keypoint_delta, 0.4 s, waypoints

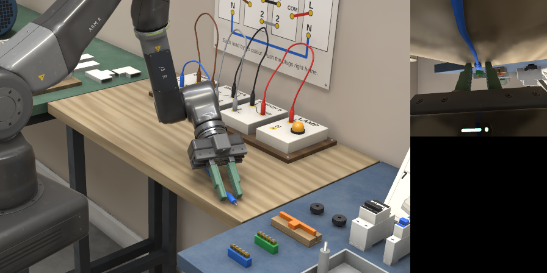R 69 658 1176, 28 58 -76, 94 0 35, 23. Base. Camera 1473, 1 41 91, 100 -3 0

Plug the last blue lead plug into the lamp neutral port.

R500500499521501510478501494 B500500500
